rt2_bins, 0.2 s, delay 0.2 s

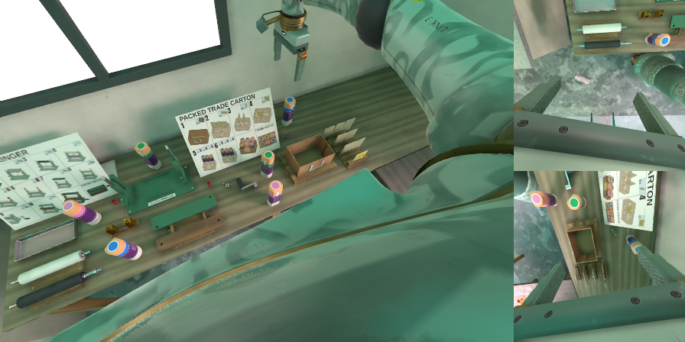R 573 -411 481, -3 0 -100, 100 -1 -3, 110. L 414 631 551, 0 0 -100, -35 -94 0, 110. Base. Camera 69 -30 930, 42 -23 -88, -48 -88 0

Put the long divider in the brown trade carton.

0 128 128 128 128 128 128 0 128 128 128 128 128 128 0 123 90 125
